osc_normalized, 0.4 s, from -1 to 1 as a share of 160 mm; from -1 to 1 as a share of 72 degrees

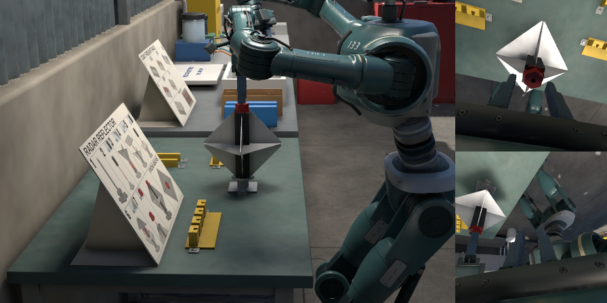R 340 -243 353, -38 39 -83, -71 -71 -1, 22. L 407 -15 265, 0 1 -100, 1 -100 -1, 50. Base. Camera 296 1805 664, 8 -95 -29, -100 -8 -2

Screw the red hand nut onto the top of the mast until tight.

[0.000, 0.000, 0.000, 0.000, 0.000, 0.000, 0.60, 0.010, 0.401, 0.251, 0.000, 0.000, 0.000, 0.09, 0.000, 0.000, 0.000]
